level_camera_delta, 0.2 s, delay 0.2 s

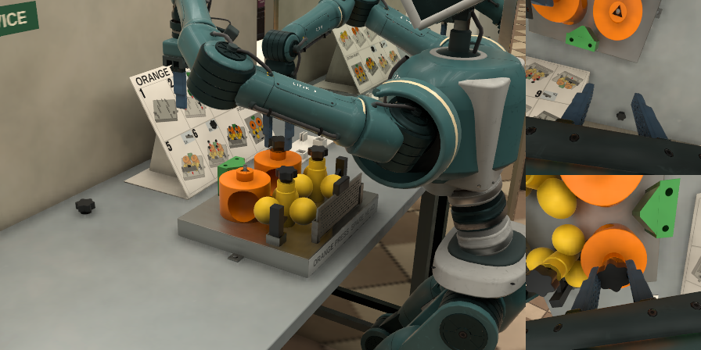R 38 494 1301, 0 100 0, -91 0 41, 35. L -138 373 1228, 0 100 0, -48 0 -88, 54. Base. Camera 644, 0 40 92, 100 -1 0

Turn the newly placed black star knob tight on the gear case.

R500499502500599499465 L500500500 B500500500
